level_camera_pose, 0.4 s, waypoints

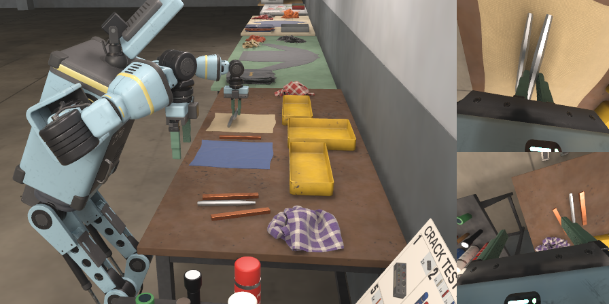R -126 432 1141, 0 100 0, 13 0 99, 110. L 28 647 2146, 0 100 0, 99 0 -13, 16. Base. Camera 701, -1 37 93, 100 1 0
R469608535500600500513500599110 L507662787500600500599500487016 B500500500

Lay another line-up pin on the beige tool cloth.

L507662787500600500599500487000
